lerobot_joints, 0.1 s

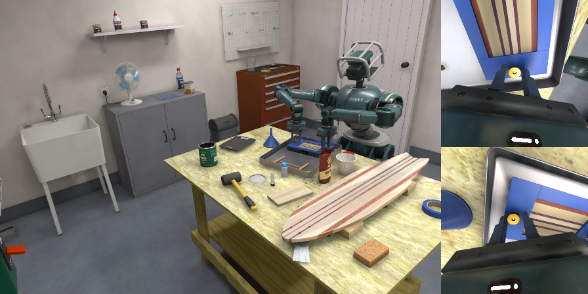R joints 105 41 -104 110 -81 83 -153, 422 -152 54, 0 0 -100, -65 76 0, 33. L joints 99 24 -95 111 -83 86 -13, 379 41 53, 0 0 -100, -99 15 0, 33. Torso joints 262. Base. Camera 1762 1051 794, -49 -77 -39, -82 57 -8
{"right_j1.pos": 104.9, "right_j2.pos": 41.2, "right_j3.pos": -103.6, "right_j4.pos": 110.5, "right_j5.pos": -80.7, "right_j6.pos": 82.9, "right_j7.pos": -152.9, "right_grip.pos": 30, "left_j1.pos": 99.1, "left_j2.pos": 24.1, "left_j3.pos": -95.2, "left_j4.pos": 110.7, "left_j5.pos": -82.8, "left_j6.pos": 85.9, "left_j7.pos": -12.7, "left_grip.pos": 30, "t1.pos": 262.2, "forward.pos": 0.0, "left.pos": 0.0, "turn_left.pos": 0.0}

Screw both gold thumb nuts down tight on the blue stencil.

{"right_j1.pos": 104.2, "right_j2.pos": 41.4, "right_j3.pos": -102.8, "right_j4.pos": 110.3, "right_j5.pos": -80.8, "right_j6.pos": 83.4, "right_j7.pos": -162.3, "right_grip.pos": 17, "left_j1.pos": 99.7, "left_j2.pos": 24.1, "left_j3.pos": -95.9, "left_j4.pos": 110.7, "left_j5.pos": -82.3, "left_j6.pos": 85.4, "left_j7.pos": 13.6, "left_grip.pos": 30, "t1.pos": 262.2, "forward.pos": 0.0, "left.pos": 0.0, "turn_left.pos": 0.0}
